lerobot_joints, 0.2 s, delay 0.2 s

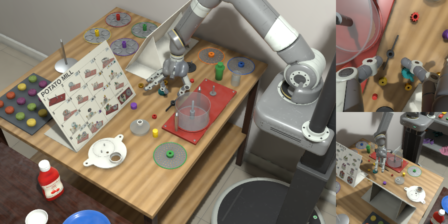R joints -5 46 -8 106 18 37 -53, 585 26 82, 0 15 -99, 95 32 5, 39, tips 0 -32 176, 30 119 162, 0 30 178, -30 125 157. Torso joints 894. Camera -149 1188 1373, 38 -58 -72, -84 -55 0
{"j1.pos": -4.8, "j2.pos": 45.7, "j3.pos": -7.9, "j4.pos": 106.2, "j5.pos": 18.4, "j6.pos": 36.5, "j7.pos": -53.2, "grip.pos": 26, "thumb_x.pos": 0.0, "thumb_y.pos": -32.2, "thumb_z.pos": 175.8, "index_x.pos": 30.3, "index_y.pos": 118.6, "index_z.pos": 162.3, "middle_x.pos": 0.0, "middle_y.pos": 30.2, "middle_z.pos": 178.0, "ring_x.pos": -30.3, "ring_y.pos": 124.5, "ring_z.pos": 156.8, "t1.pos": 893.5}

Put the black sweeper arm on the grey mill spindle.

{"j1.pos": -3.9, "j2.pos": 49.4, "j3.pos": -6.6, "j4.pos": 105.5, "j5.pos": 21.2, "j6.pos": 32.6, "j7.pos": -54.2, "grip.pos": 26, "thumb_x.pos": 0.0, "thumb_y.pos": -32.3, "thumb_z.pos": 175.3, "index_x.pos": 30.3, "index_y.pos": 120.9, "index_z.pos": 159.9, "middle_x.pos": 0.0, "middle_y.pos": 30.3, "middle_z.pos": 177.9, "ring_x.pos": -30.3, "ring_y.pos": 124.6, "ring_z.pos": 156.8, "t1.pos": 893.5}
